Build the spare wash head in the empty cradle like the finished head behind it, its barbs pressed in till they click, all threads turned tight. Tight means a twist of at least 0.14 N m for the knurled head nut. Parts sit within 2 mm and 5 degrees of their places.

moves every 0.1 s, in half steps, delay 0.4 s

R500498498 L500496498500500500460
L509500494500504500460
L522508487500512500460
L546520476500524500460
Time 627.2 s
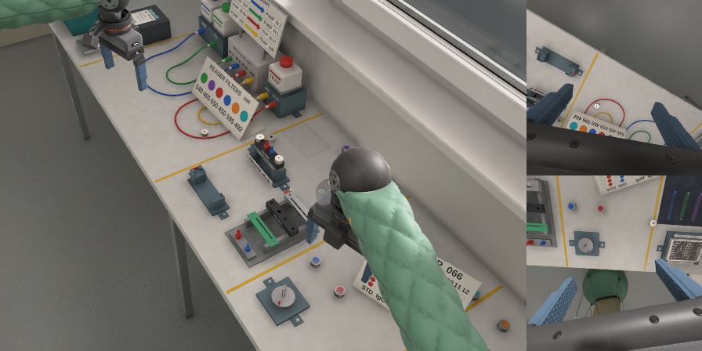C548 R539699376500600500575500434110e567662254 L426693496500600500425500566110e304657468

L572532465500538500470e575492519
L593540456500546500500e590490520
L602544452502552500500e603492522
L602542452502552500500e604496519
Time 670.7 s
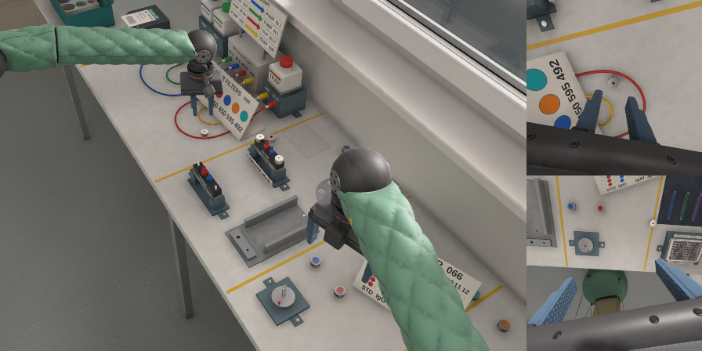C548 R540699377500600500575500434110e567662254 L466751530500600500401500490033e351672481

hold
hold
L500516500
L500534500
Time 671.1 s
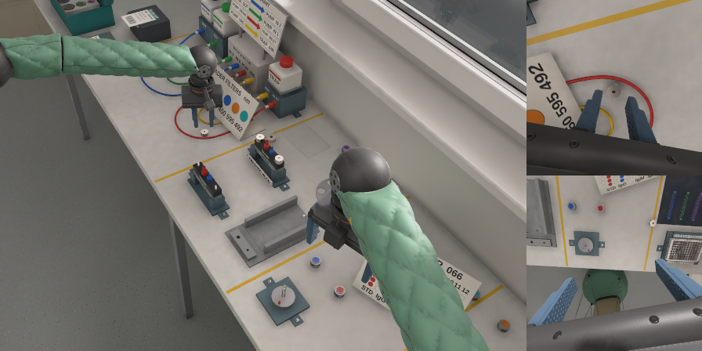C548 R540699376500600500575500434110e567662254 L466761530500600500400500491033e352676482

L498542498
L498534498
L500518498
Le525508501
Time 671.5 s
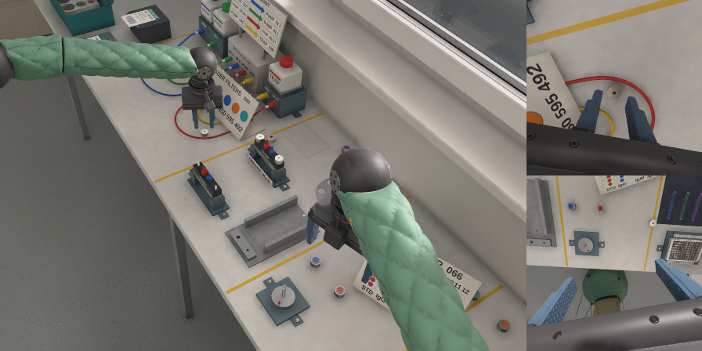C548 R540699376500600500575500434110e567662254 L467764530500600500400500491033e352678482

hold
L498496498500500500467
hold
hold
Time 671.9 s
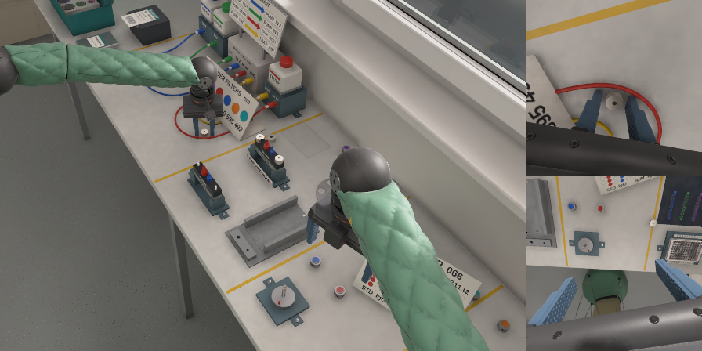C548 R540699376500600500575500434110e567662254 L467769530500600500400500491033e353680483

hold
hold
hold
L500482498
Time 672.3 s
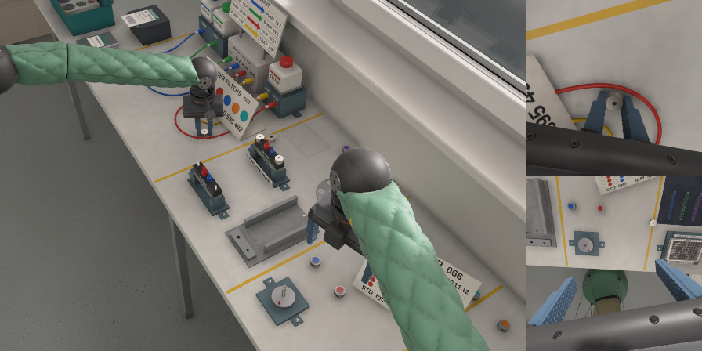C548 R540699376500600500575500434110e567662254 L467769530500600500400500491021e353680483

L500462498
L498428498
L498402498e509468492
L498382498e512458489
L498382492498496500500e514458489
L499402464498480500500
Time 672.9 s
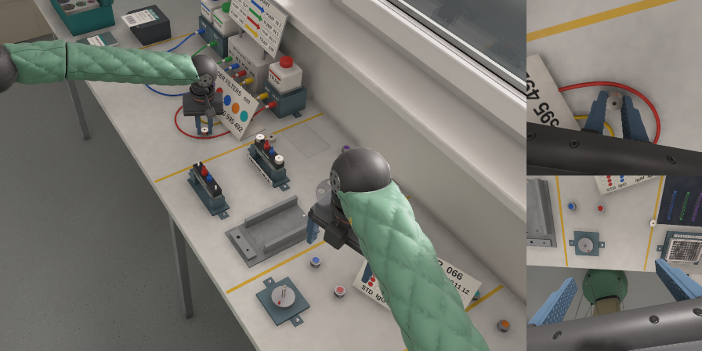C548 R540699376500600500575500434110e567662254 L467766530500600500400500491021e353679482

L498432429500462500500
L498466400500450502500
L496484384500442500500e492472491
L498498380500440500500e496472491
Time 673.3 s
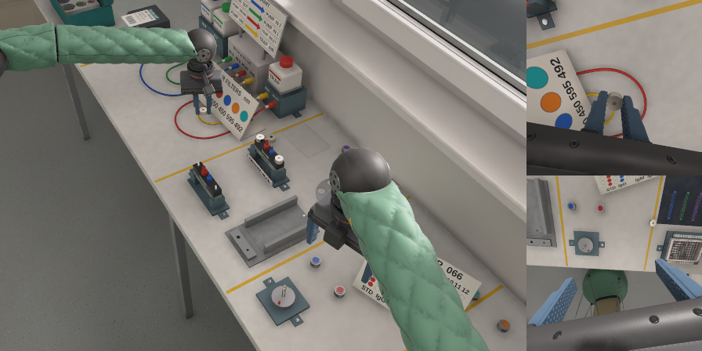C548 R540699376500600500575500434110e567662254 L467743529500600500401500488021e349667480

L496498380498438500500e500472490
L498500382498438500500e506476491
L498506390498442500500e511478492
L497530419500458500500e518494498
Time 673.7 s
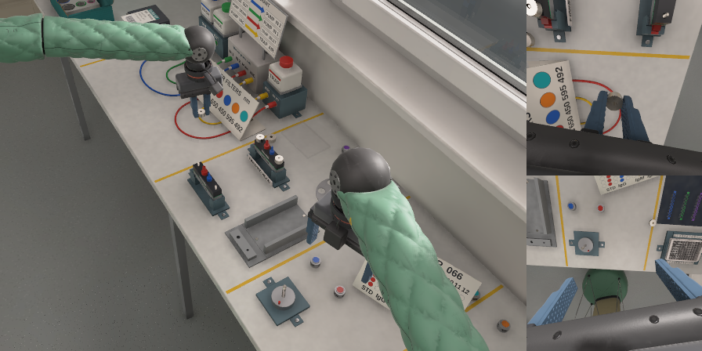C548 R540699376500600500575500434110e567662254 L467736512500600500409500458021e345662478

L497550454500476500500e522512506
L496552482e522524510
L499534494e518522509
L498514498e515514505
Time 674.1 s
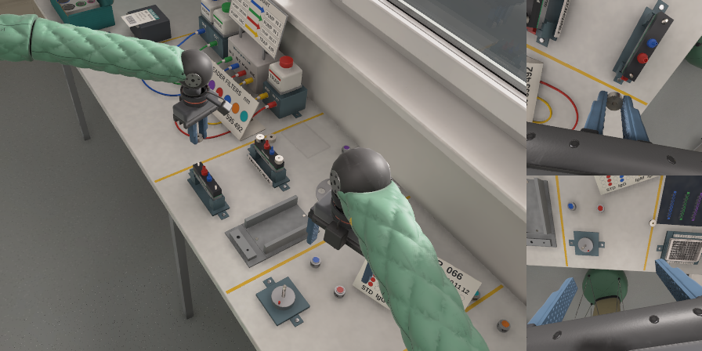C548 R540699376500600500575500434110e567662254 L467737488500600500435500424021e343655475

L498502498
hold
hold
hold
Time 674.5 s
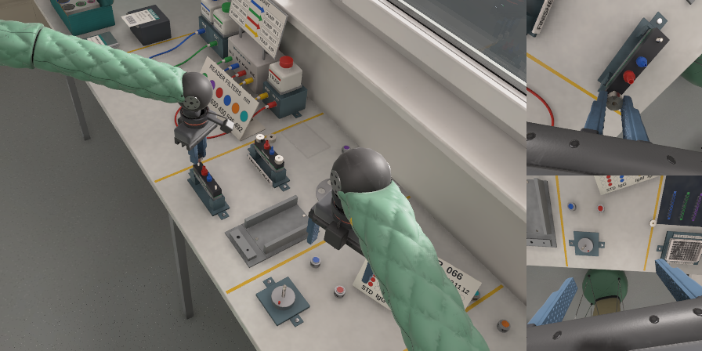C548 R540699377500600500575500434110e567662254 L467747482500600500444500417021e344657476

L498500500
L498502500
L498504498
L498506498
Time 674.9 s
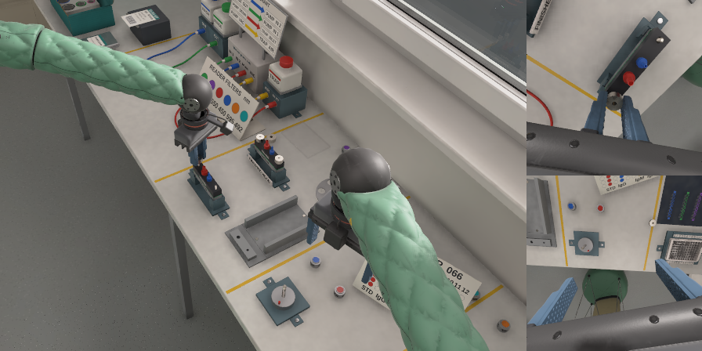C548 R540699376500600500575500434110e567662254 L467747482500600500443500418021e344657476

L498508498
L498510500
L498510498
L498508498
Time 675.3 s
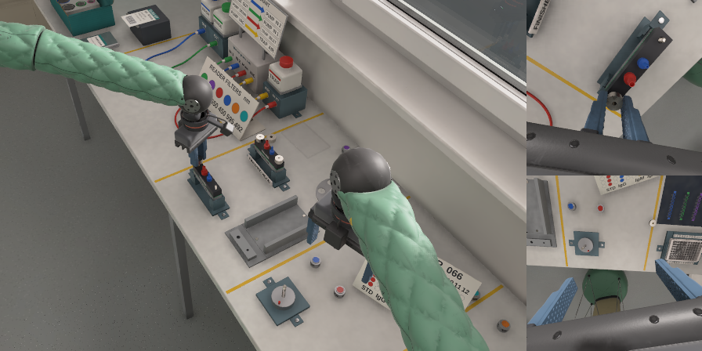C548 R540699376500600500575500434110e567662254 L467748482500600500443500418021e345657476

hold
hold
L498500498500546500500e511516506
L498500498500594500500
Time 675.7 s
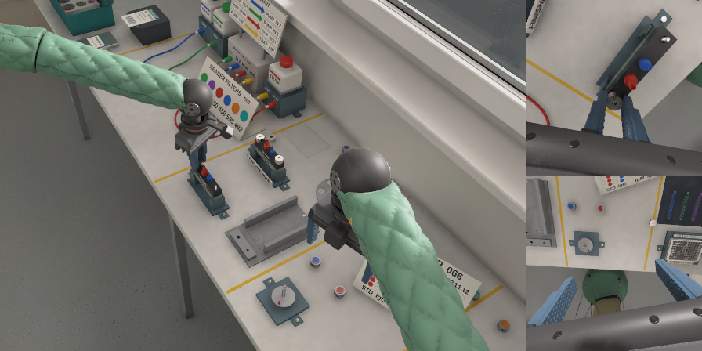C548 R540699376500600500575500434110e567662254 L467751482500600500443500418021e345659477

L498500498500618500500e506532511
L498500498498616500500
L498500498500616500500e512530510
L498500498500618500500
